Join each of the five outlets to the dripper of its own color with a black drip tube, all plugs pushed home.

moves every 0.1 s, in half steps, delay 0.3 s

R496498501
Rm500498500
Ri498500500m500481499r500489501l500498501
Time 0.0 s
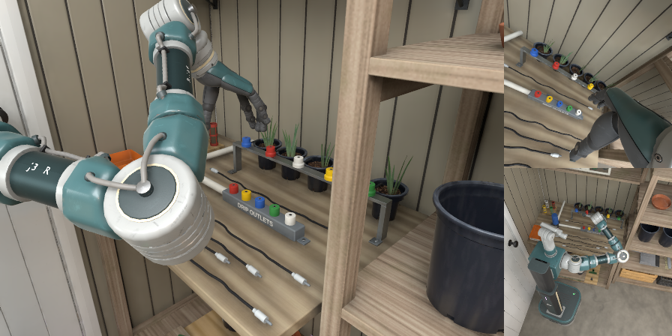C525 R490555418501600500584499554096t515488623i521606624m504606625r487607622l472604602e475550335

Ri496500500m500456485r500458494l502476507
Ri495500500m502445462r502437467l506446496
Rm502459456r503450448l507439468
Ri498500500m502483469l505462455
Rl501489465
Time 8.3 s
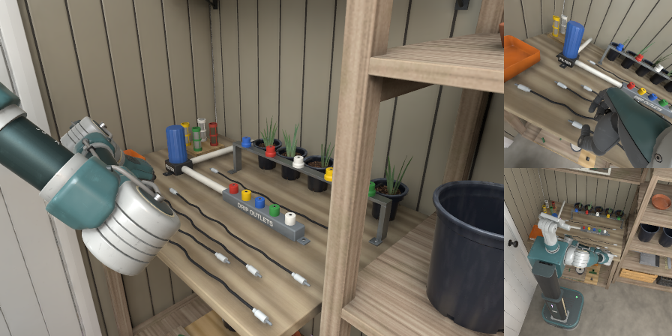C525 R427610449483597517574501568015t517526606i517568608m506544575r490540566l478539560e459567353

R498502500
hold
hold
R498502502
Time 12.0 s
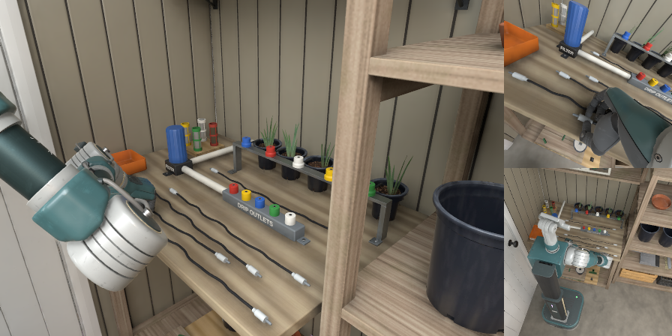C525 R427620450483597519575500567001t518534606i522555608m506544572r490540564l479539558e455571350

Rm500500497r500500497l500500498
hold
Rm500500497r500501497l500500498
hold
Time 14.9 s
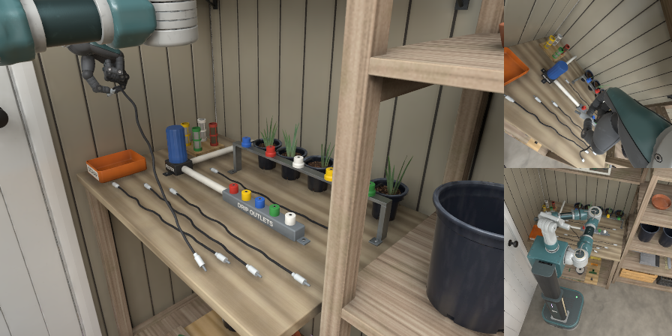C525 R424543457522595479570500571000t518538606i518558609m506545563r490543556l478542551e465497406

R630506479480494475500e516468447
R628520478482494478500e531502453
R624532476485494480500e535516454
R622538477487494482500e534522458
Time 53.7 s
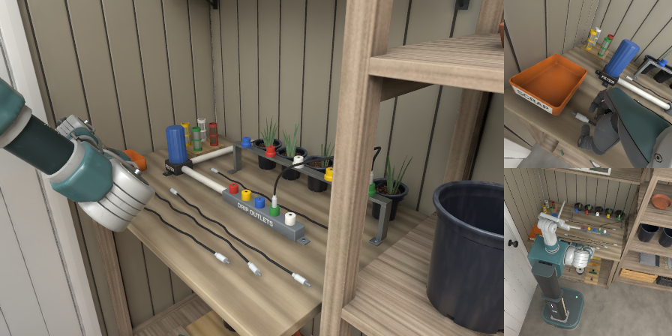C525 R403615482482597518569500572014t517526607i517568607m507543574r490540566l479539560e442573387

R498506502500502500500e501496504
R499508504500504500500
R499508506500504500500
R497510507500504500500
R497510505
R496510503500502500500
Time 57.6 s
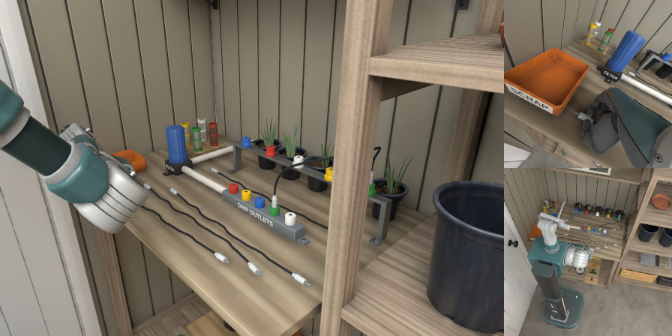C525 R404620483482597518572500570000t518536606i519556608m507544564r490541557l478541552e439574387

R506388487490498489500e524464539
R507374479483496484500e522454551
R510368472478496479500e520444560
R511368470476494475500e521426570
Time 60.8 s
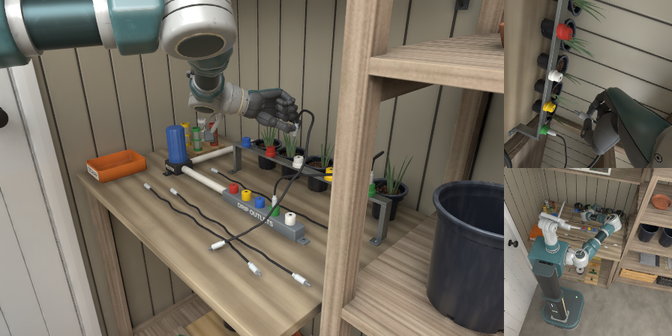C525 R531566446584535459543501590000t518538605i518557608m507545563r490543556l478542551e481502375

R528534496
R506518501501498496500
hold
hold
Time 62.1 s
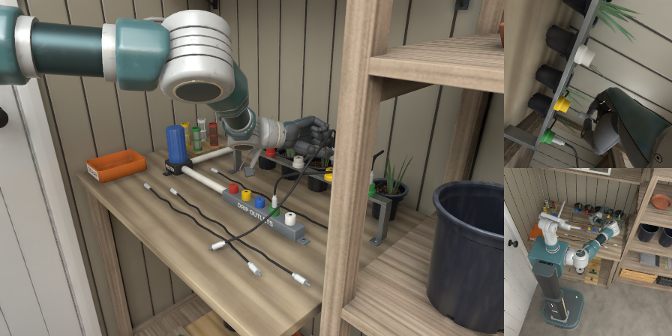C525 R550578442589523460541500591000t518538605i518558608m507545563r490543556l478542551e481516375

R492516499
R496512501
R500506502
R502504502
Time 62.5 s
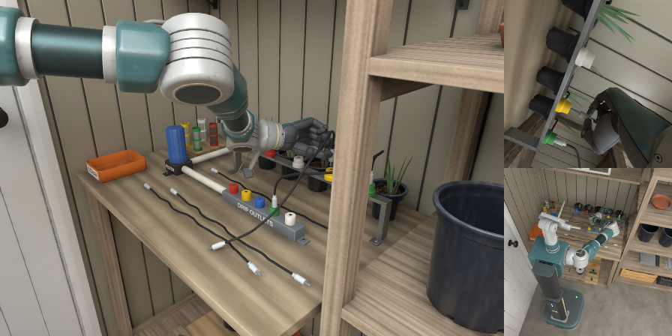C525 R549580443589524461541498591000t518538605i518558608m507545563r490543556l478542551e481518375

R504502499
hold
R498502500
R494506501
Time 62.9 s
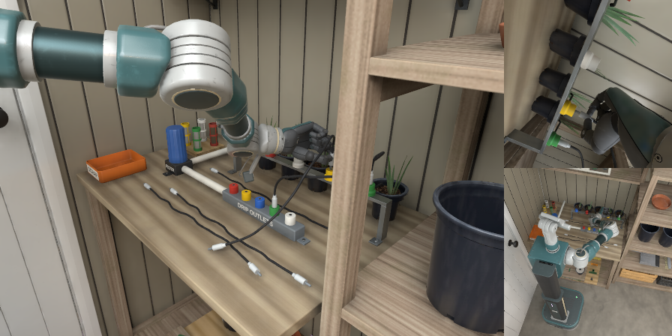C525 R549582443589524461541497591000t518538606i518558608m507545563r490543556l478542551e480519375

hold
hold
hold
R493510497
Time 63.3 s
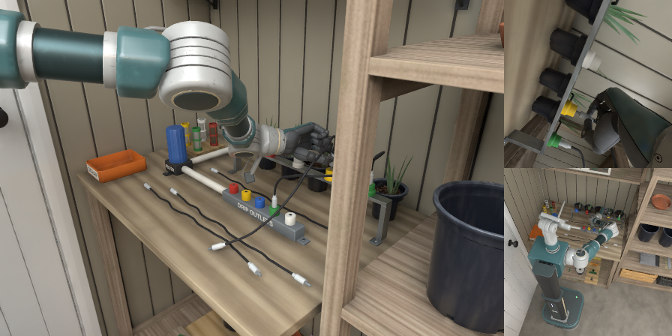C525 R550582443589524461541497591000t517538606i518558608m507545563r490543556l478542551e480520376

R493518495t505526481i509468468
R493526493e497528492
R495530493e496532490
R494532491e495526497
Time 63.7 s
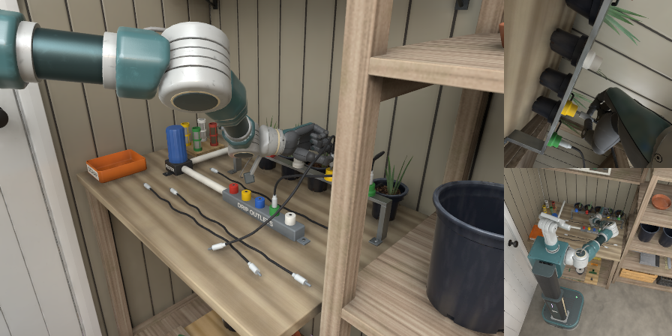C525 R549582442589524461541497591000t517539605i518558608m507545563r490543556l478542551e480520376

R494536491498500502500t506526477i508467473
R493540491
R492542489
R494538489
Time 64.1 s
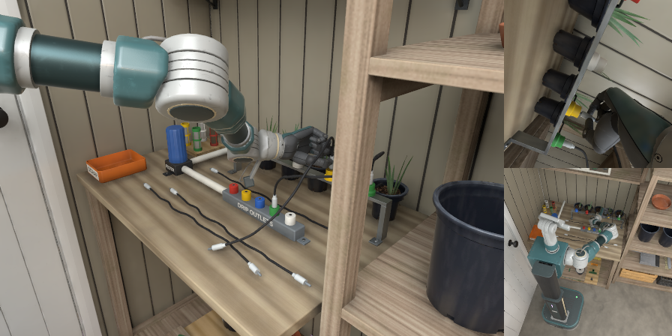C525 R549584442589523461541496591000t515540605i518560608m507545563r490543556l478542551e480524375

Rt511524480
hold
hold
hold
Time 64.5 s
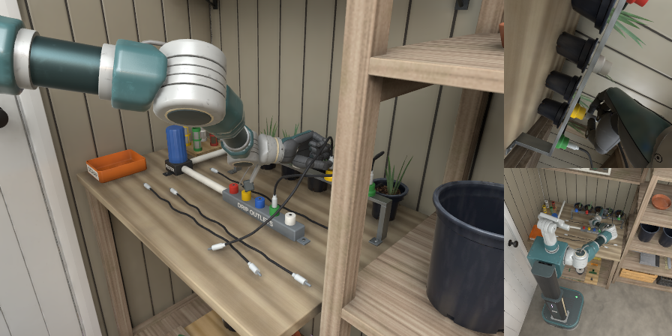C525 R549587442589524461541495591000t512542604i518561608m507545563r490543556l478542551e479526375

R494508501t508519486i506472482
R496496511t503507496i502489496
R496494511t499500500i500500501
R493494507t499500499i499502500
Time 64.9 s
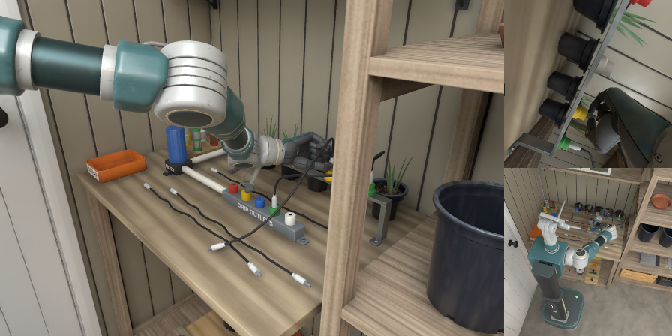C525 R549587442589524461541495591000t512542604i518561607m507545563r490543556l478542551e479526375

R485492508t500500499i500503499
R472486515500500500500t500499499i500503499
R451474526501500508500t501494499i499506499m500500502r500499501l500499501
R431466535503500516500t503488501i499507500m500499506r500499502l500500503e504470510
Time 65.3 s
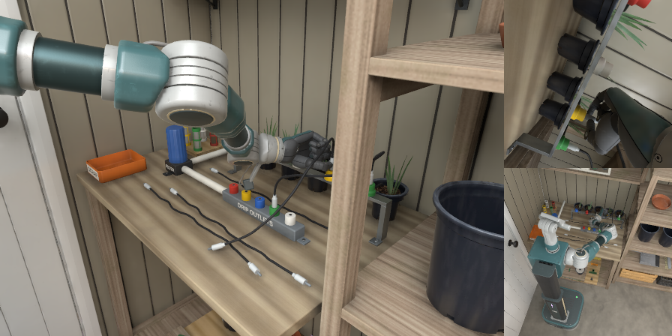C525 R549587443589525460541497591000t512539605i518562609m507545563r490543556l478542551e479525376

R405468529506498523500t504490502i500504500m500498507r500498506l500499504e507466495
R385476516509496529500i500500501m500499507r500499504l501497504e509470482
R374490496511496531500t502498501i500499500m499500505l501498505e509484470
R372500484511496531500r500498503e509492464
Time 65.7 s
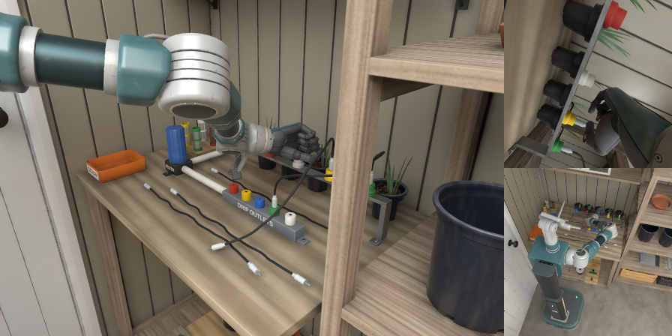C525 R540583448587530461541498591008t513533604i517567607m507544566r490542557l478541552e480522377

R372510472511494533500t501499501m500501502r500498503e508498460
R377514463514494534500r500499503l501500502e508502450
R387516449514492538500m500500501e508504434
R401518437515490544500r500501501e506504410
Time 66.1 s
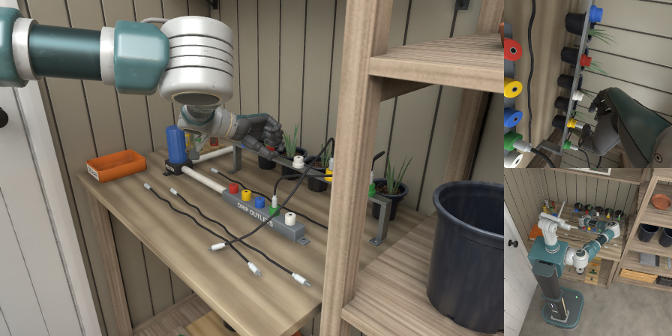C525 R516581449580550467538500593014t516527606i517568608m506543573r490540562l478539558e482517371

R425516423514488548500r500501501e502496382
R450516415514488552500r500501501e492488362
R474516411514488552500e480480351
R488520409512488553500r500500501e467478355
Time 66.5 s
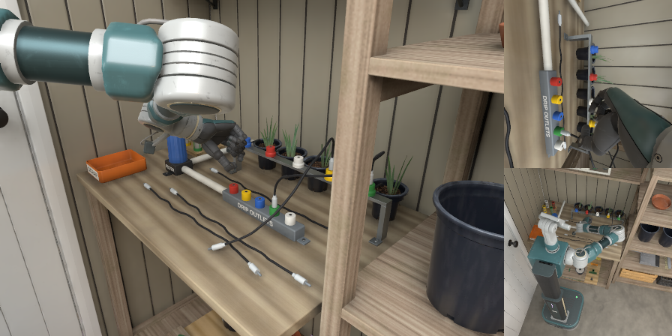C525 R492585440566572478532500595015t517526607i517568608m506544574r490539565l479539560e483518358

R494532408510488553500e458480365
R496548412510488551500e456486389
R498578425509490543500e470500436
R497598446507494531500e489510480
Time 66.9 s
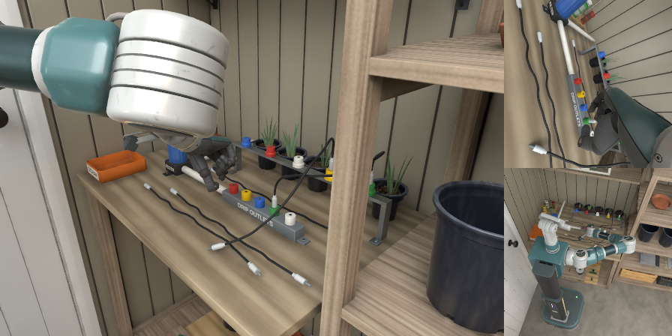C525 R484590423537592491523501597015t517526607i517568608m506543574r490540566l479539560e480514329

R497592470503496518500
R496564490
R496532501
hold
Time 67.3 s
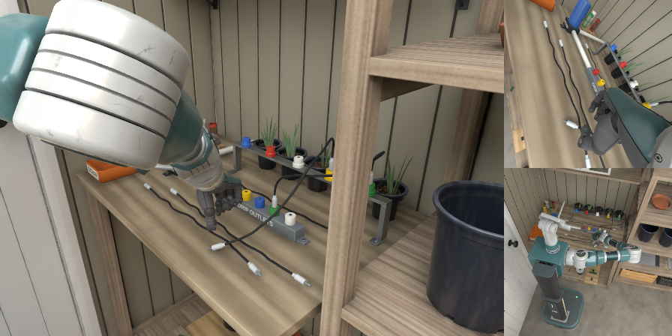C525 R482605408508600499516500599015t517526607i517568608m506543574r490540566l479539560e474514315

R498500498
hold
hold
hold
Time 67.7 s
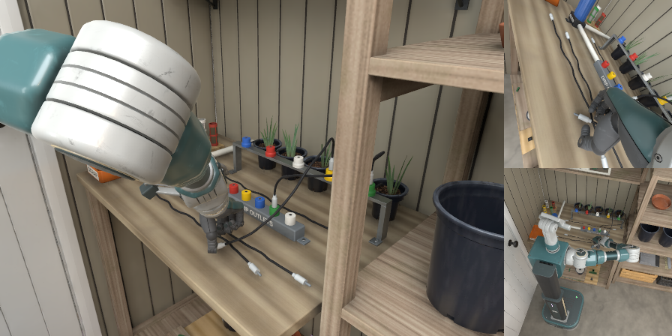C525 R482613406505600499515500599015t517526607i517568608m506543574r490540566l479539560e475517317

R498502502
R501504504500502500500
R501506506
R501506504500502500500
R501506504502502500500
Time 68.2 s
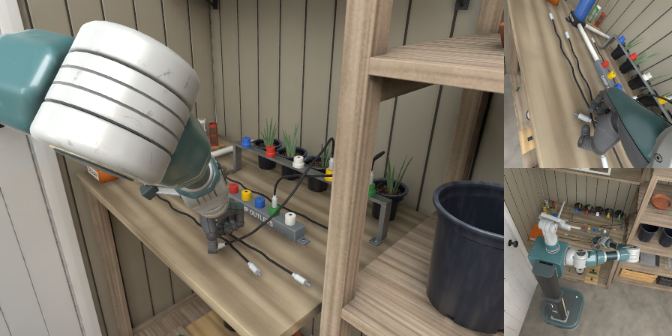C525 R483614406505600499515500599015t517526607i517568608m506543574r490540566l479539560e475517317

R503506504502504500500
R503508506
R501508504
R498508502
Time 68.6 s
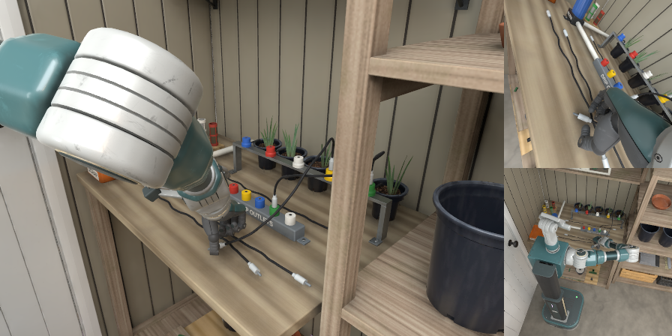C525 R483615407505600499517500599015t517526607i517568608m506543574r490540566l479539560e475518318

R498508500
R498506500
hold
hold
